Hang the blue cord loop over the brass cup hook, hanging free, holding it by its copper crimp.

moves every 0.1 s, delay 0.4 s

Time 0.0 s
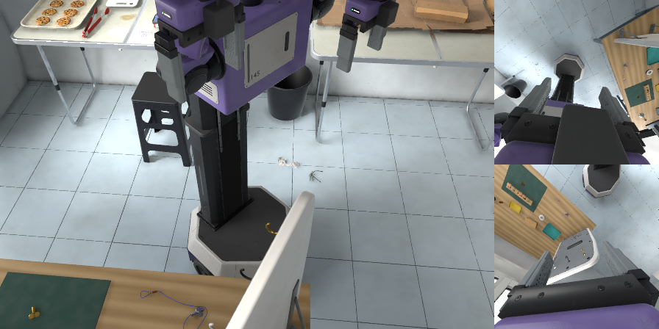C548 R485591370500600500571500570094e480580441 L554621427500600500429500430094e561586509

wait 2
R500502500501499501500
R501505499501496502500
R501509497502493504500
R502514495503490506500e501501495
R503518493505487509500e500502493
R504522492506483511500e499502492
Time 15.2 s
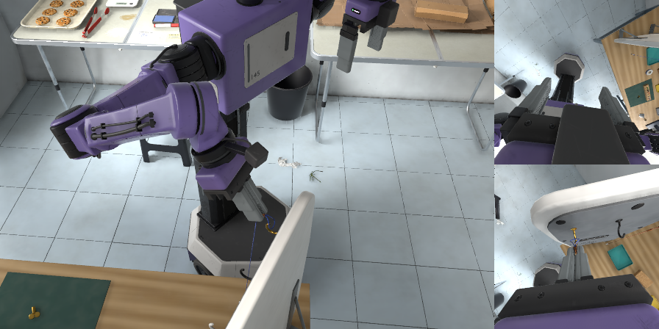C548 R503646350544587476454499411005e416643399 L554621427500600500429500430094e561586508

R503519498
R506521497
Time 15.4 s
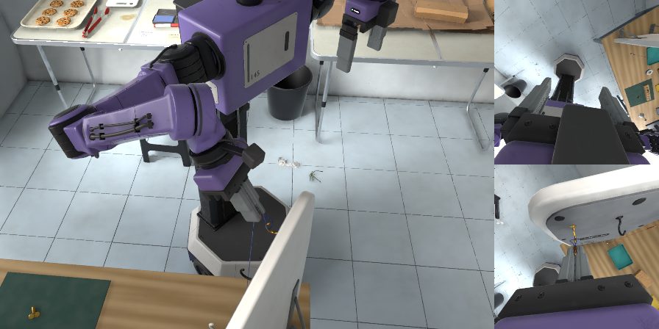C548 R502648351544587476454499411005e415643400 L554621427500600500429500430094e561586508

R508522497
R509521496
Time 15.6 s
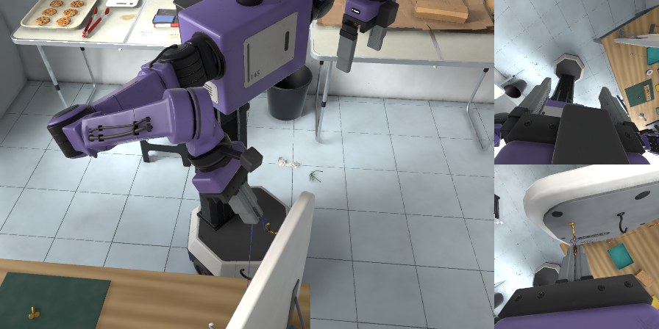C548 R501649351544587476454499411005e414644401 L554621427500600500429500430094e561586508

R508519496
R507515497
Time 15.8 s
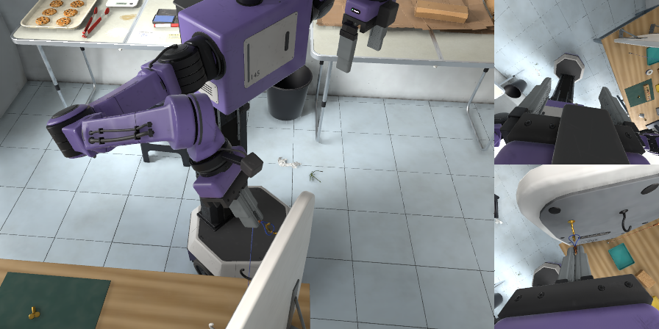C548 R502653351544587476454499411005e413645401 L554621427500600500429500430094e561586508

R505510498
R503506499
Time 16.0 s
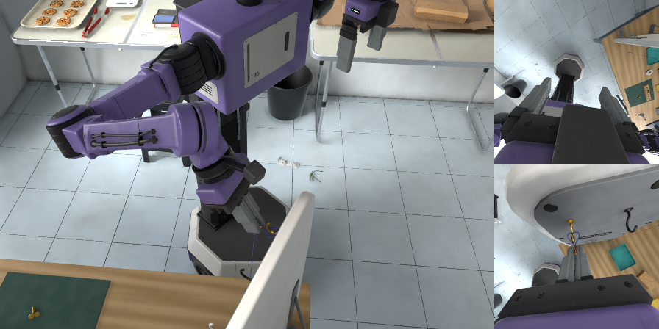C548 R503656350544587476454499411005e413645401 L554621427500600500429500430094e561586508

hold
hold
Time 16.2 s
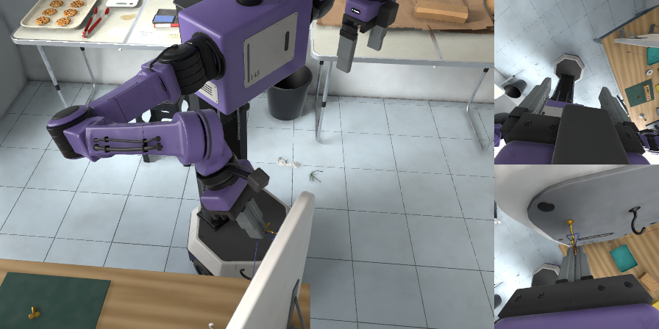C548 R504660350544587476454499411005e413645401 L554621427500600500429500430094e561586508

hold
hold
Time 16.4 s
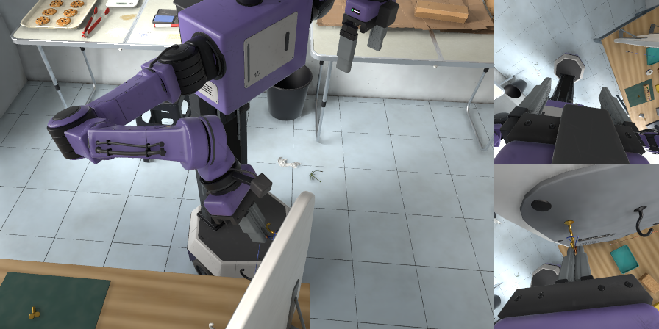C548 R505662349544587476454499411005e413645401 L554621427500600500429500430094e560586508

hold
hold
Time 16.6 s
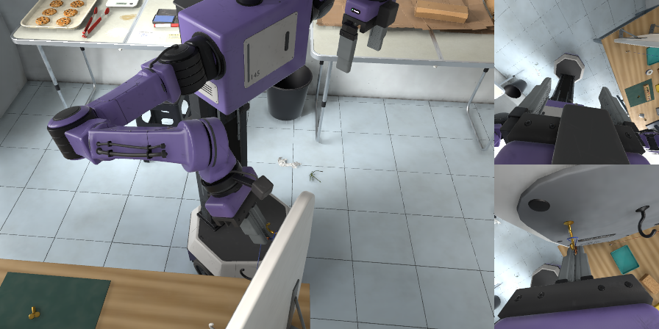C548 R505663349544587476454499411005e413645401 L554621427500600500429500430094e560586508

hold
R500499500500500500521
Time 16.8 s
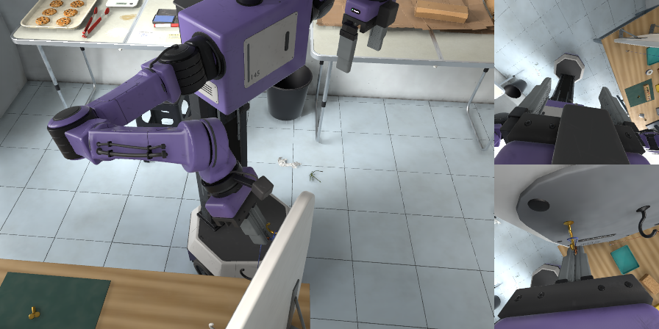C548 R505663349544587476454499411005e413645401 L554621427500600500429500430094e560586508

hold
hold
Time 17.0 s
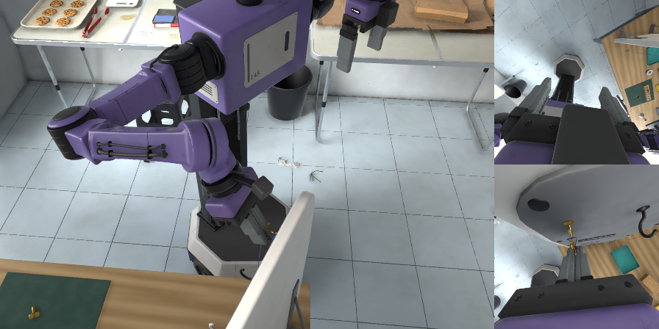C548 R505663349544587476454499411005e413645401 L554621427500600500429500430094e561586508

hold
R500500501
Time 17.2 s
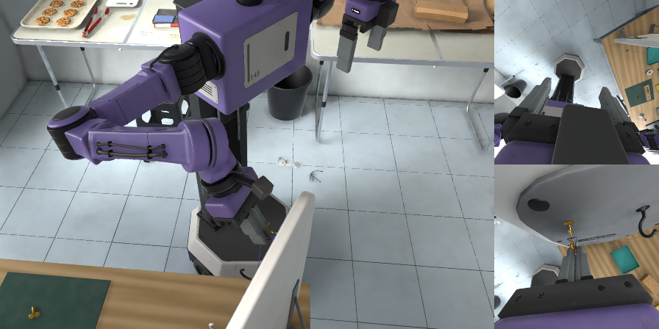C548 R505663349544587476454499411005e413645401 L554621427500600500429500430094e561586508

R496499503
R491498506
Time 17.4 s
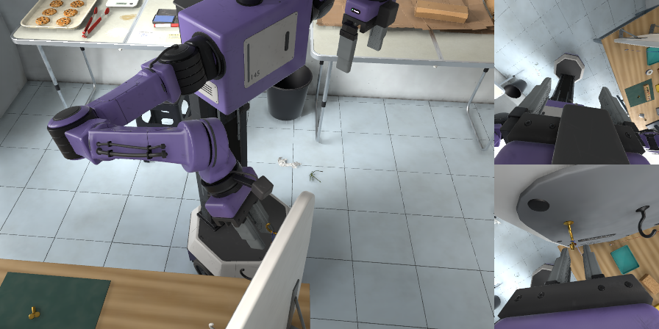C548 R505662349544587476454499411026e413645401 L554621427500600500429500430094e561586508

R480496511
R469494516
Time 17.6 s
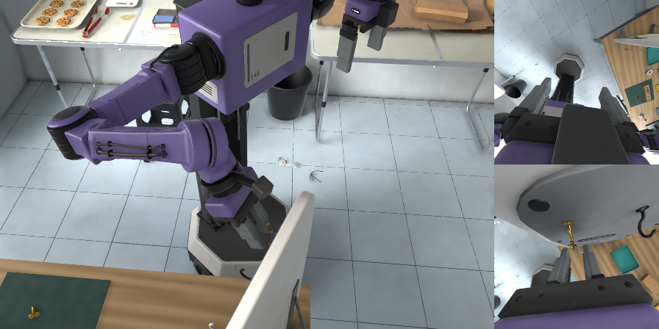C548 R505662349544587476454499411026e413645401 L554621427500600500429500430094e561586508

R460493520
R456492523e471508532 Le499500500
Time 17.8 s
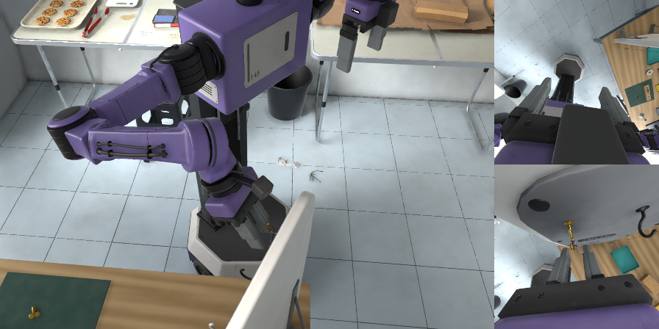C548 R505662349544587476454499411026e413646401 L554621427500600500429500430094e561586508

R461493521
R469494517
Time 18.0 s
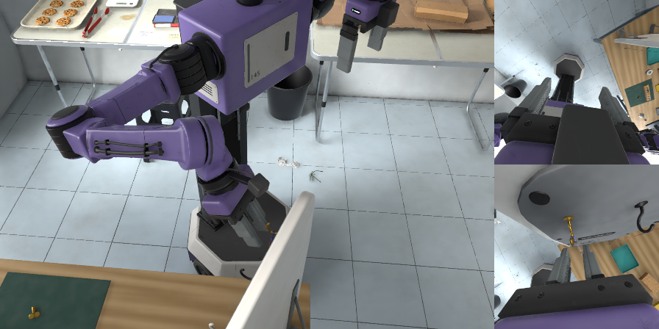C548 R503662350544587476454499411026e412646403 L554621427500600500429500430094e561586508

R481496511
R490498505
